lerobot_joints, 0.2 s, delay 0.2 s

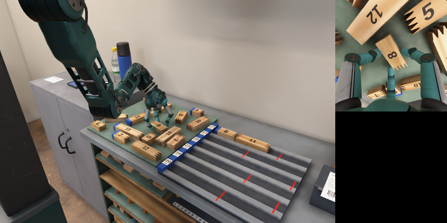R joints -28 17 84 -44 -100 -94, 464 109 38, 2 -5 -100, -41 91 -5, 50, tips 0 -34 152, 30 17 152, -28 16 152. Torso joints 794. Base. Camera -181 -561 579, 64 61 -46, 67 -74 -5
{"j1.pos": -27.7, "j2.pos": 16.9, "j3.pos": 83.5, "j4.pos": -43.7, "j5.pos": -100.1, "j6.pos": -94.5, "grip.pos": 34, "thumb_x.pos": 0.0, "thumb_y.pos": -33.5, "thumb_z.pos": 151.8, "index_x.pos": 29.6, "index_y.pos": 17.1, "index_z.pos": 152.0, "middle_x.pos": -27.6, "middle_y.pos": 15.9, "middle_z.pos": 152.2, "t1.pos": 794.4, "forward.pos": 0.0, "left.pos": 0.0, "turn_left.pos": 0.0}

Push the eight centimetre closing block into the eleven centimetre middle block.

{"j1.pos": -27.5, "j2.pos": 17.3, "j3.pos": 88.3, "j4.pos": -44.5, "j5.pos": -103.7, "j6.pos": -98.3, "grip.pos": 18, "thumb_x.pos": 0.0, "thumb_y.pos": -25.4, "thumb_z.pos": 150.4, "index_x.pos": 17.1, "index_y.pos": 9.8, "index_z.pos": 148.9, "middle_x.pos": -16.7, "middle_y.pos": 9.8, "middle_z.pos": 148.7, "t1.pos": 794.4, "forward.pos": -0.1, "left.pos": 0.0, "turn_left.pos": 0.0}
